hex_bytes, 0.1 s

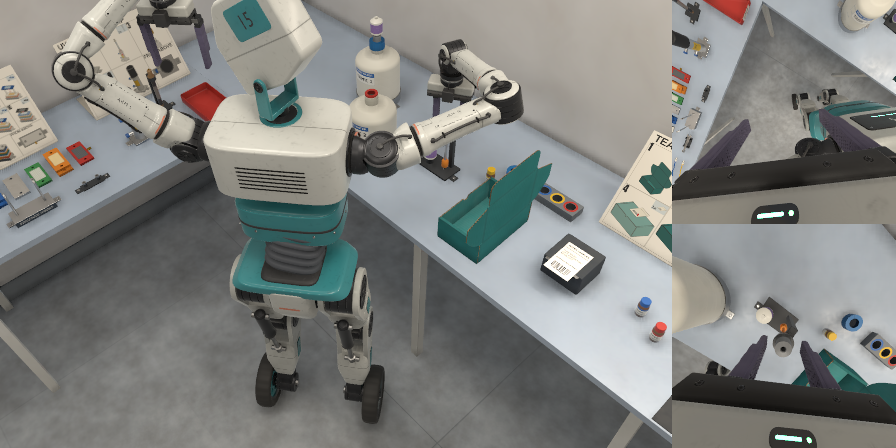R 248 1218 1453, 0 100 0, 93 0 -36, 62. L -463 865 1352, 0 100 0, 98 0 -19, 128. Base. Camera 1413, -6 75 66, 100 8 0

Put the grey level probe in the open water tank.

800800806800800800D4C800800800800800800000800800800
